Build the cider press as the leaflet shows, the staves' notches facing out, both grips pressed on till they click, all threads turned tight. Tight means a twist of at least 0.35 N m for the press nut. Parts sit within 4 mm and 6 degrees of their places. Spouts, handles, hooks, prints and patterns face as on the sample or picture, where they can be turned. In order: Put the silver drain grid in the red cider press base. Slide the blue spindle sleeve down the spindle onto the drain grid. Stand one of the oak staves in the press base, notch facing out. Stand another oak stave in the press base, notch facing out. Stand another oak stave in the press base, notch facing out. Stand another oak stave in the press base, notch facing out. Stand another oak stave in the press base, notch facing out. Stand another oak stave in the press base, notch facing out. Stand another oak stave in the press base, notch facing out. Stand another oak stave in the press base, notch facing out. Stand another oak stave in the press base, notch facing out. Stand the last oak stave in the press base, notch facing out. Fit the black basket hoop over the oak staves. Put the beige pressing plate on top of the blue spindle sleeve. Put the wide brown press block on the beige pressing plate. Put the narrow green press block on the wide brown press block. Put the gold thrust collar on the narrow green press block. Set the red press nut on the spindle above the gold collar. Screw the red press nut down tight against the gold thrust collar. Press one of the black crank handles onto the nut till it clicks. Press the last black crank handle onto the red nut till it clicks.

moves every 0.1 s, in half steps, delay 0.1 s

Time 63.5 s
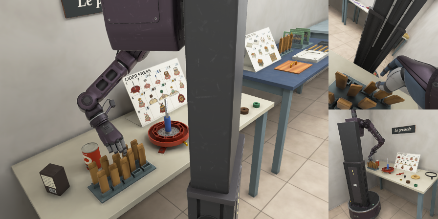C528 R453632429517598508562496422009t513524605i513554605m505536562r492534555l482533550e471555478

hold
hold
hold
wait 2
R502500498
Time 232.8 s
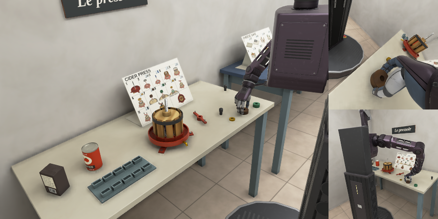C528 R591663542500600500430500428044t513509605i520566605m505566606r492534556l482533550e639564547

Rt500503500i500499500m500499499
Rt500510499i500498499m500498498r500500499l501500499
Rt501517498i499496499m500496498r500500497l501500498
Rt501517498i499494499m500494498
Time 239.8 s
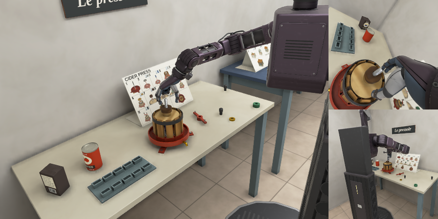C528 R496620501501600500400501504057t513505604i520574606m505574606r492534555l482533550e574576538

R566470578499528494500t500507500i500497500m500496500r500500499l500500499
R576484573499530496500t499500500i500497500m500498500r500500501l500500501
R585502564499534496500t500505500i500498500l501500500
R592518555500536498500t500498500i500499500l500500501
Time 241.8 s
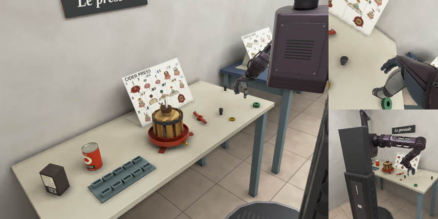C528 R591645551500600498463502593050t513508605i520571606m505571605r492534556l482533550e646555546

R596542522502514500500
R579538520504510499500
R556530513502508500500
R533522506
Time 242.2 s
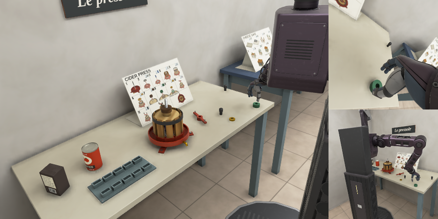C528 R609653556500600500471500596050t513508605i520571606m505571605r492534556l482533550e649551544

R514512502
R504506499
hold
hold
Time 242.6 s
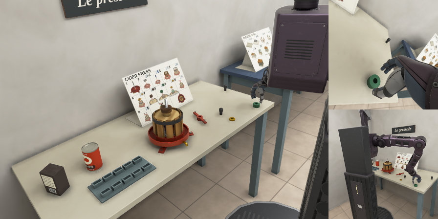C528 R613656557500600499472500596050t513508605i520571606m505571605r492534556l482533550e649552544

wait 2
R498500500
R496500501
hold
R498498500
hold
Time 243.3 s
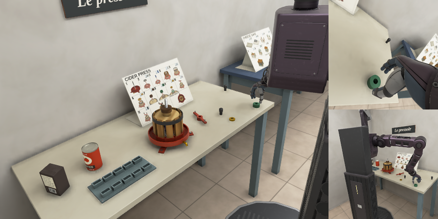C528 R612656557500600500472500596050t513508605i520571606m505571605r492534556l482533550e649553544

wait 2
R498508498
R498516498
R498526498
R498530496t500505500i500496500m501495500
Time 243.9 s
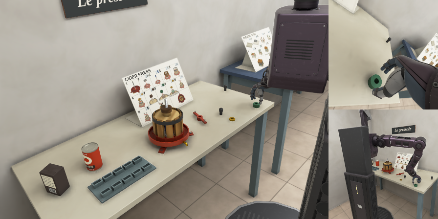C528 R612658557500600500472500596050t513508605i520571606m505571605r492534556l482533550e648554544

R498528498
R498520498i500496500m500495500
R500510498t500504500i500495500m500495500
Rt500504500i500495500m500495500
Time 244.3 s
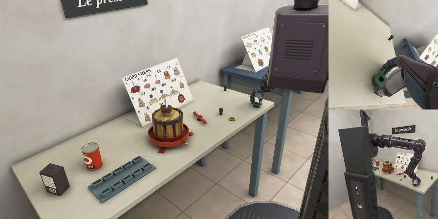C528 R612663557500600499472500596041t513513605i520567606m505565605r492534556l482533550e647559545

Rt500504500i500494500m500495500
Rt500504500i500494500m500495500
Rt500504500i500494500m500495500
Rt500499500i500494500m500495500
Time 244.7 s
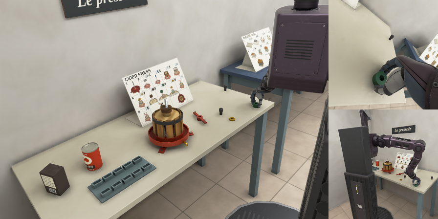C528 R612663557500600500472500596031t513516605i520560606m505560605r492534556l482533550e646559545

Rt500503499i500498499m500499499
Rt501509498i500497499m500499499r500500498l500500498
Rt501515497i499496498m500498498l501500498
Ri499494499m500496499r500500497
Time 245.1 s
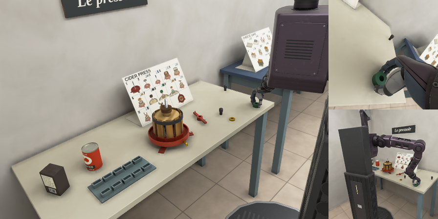C528 R612663557500600500472500596030t513517604i520559605m505559605r492534555l482533550e647559545

Rm500494499l501500498
R496496499i499492499r500500498
R494488497502498500500i499492498r500500498l500500498
R485474492502492500500r500500498l500500498
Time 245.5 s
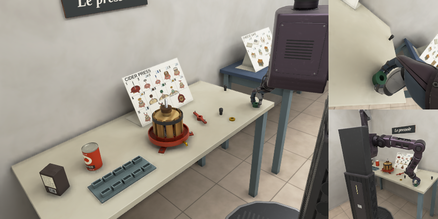C528 R612663557500600500472500596028t513518604i520559606m506558605r492534552l483533547e647559545

R472460483500484500500
R456444473500476500500r500500498l500500498
R441432463500468500500
R430428458500462500500
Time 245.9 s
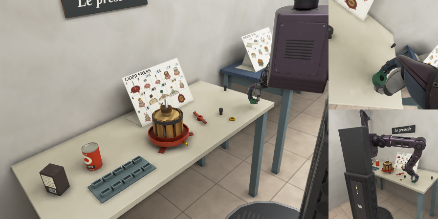C528 R606654553500600500460500592028t513518604i520558605m506558605r492533550l482533545e648554545

R422434457500460500500r500501498l500501499
R414440459500460500500
R408446457500460500500
R402454458498462500500
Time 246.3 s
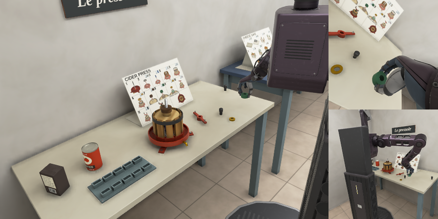C528 R590641545500600501437500578028t513518604i520558605m506558605r492534548l482534544e649549544

R398458457498462500500
R396460457500462502500t502512498r499501499l500501499
R396460459500464502500
R396460457500464500500e446544517
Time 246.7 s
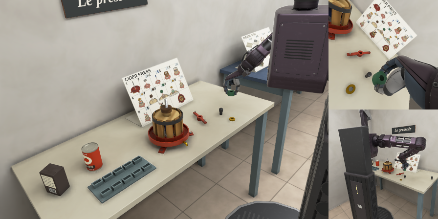C528 R570633536500600500419500559028t513518604i520558605m506558605r492535548l482534543e644555546

R396460457500462500500e434542517
R396460459500462500500e425538516
R396460457500464502500e417536513
R396460459500464502500
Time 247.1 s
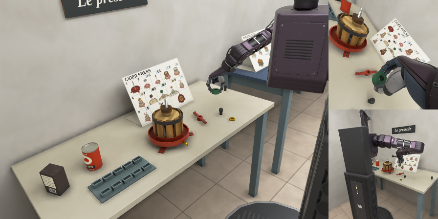C528 R549625527500600500407501536028t513517604i520558605m506558605r491535547l482535543e631564549

R398460459500464500500
R396460457500464500500
R398460457500464502500
R398460457500462502500
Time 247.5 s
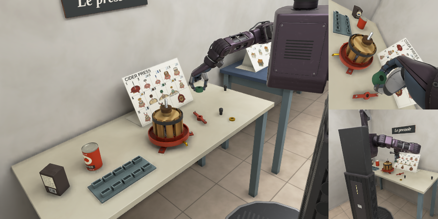C528 R528617519500600500401501512028t513517604i520558605m506558605r491535547l482535543e612569551

R398460459500464502500
R400462456500466500500
R401464452500466500500
R411474447500470502500
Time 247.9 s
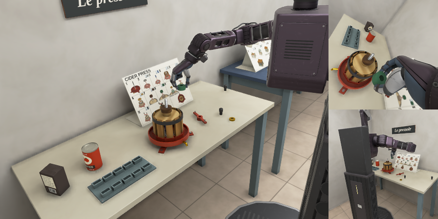C528 R508609510501600500401501487028t513517604i520558605m506558605r491535547l482535543e592569548

R424490439500478502500t500512498r500501500e417494466
R444506441502486502500
R463516444
R481520460500498502500
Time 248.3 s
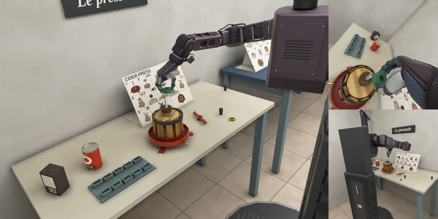C528 R494608499500600500404500473028t513517605i520558605m506558605r491536547l482535543e574568541

R491514479
R497506492
R499502496500500500500
hold
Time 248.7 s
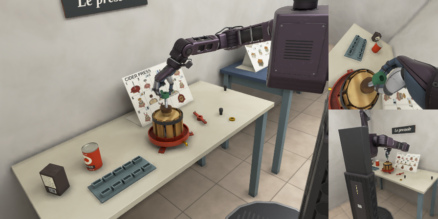C528 R492611495500600500404500472028t513517605i520558605m506558605r491536547l482535543e571570538

hold
R502498498
hold
R502502500
R502506502
R504510501
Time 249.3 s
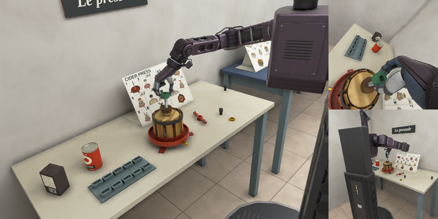C528 R492611495500600500404500472028t513517605i520558605m506558605r491536547l482535543e571570538

R504514499
R502522498
R500532498
R502540498
